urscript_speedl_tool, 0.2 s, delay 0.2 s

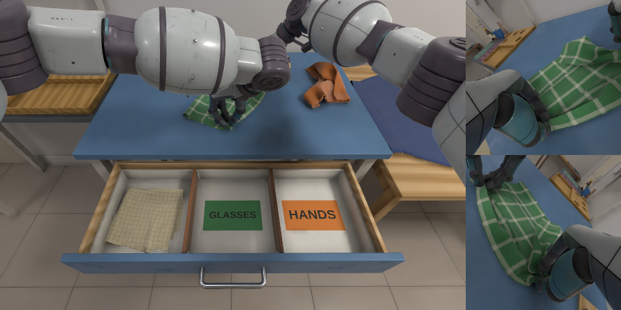R 92 463 749, 0 98 18, -100 0 -1, 0, tips 21 50 151, 30 70 153, 6 68 152. L -12 466 529, 0 100 0, 85 0 -53, 0, tips 22 -50 151, 30 -69 153, 6 -68 153. Base. Head 0 50. Camera 599, 0 77 64, 100 0 0

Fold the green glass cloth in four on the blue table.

speedl(in_tool([-0.004, 0.002, -0.012, 0.00, 0.00, 0.00]), a=5) # right
rq_move(255) # right
set_thumb([0.000, 0.000, 0.000]) # right
set_index([-0.003, -0.005, 0.000]) # right
set_middle([0.000, 0.000, 0.000]) # right
speedl(in_tool([-0.001, 0.002, -0.007, 0.00, 0.00, 0.00]), a=5) # left
rq_move(255) # left
set_thumb([0.000, 0.000, 0.000]) # left
set_index([0.000, 0.000, 0.000]) # left
set_middle([0.000, 0.000, 0.000]) # left
set_base([0.000, 0.000, 0.00])
set_head([0.00, 0.00])
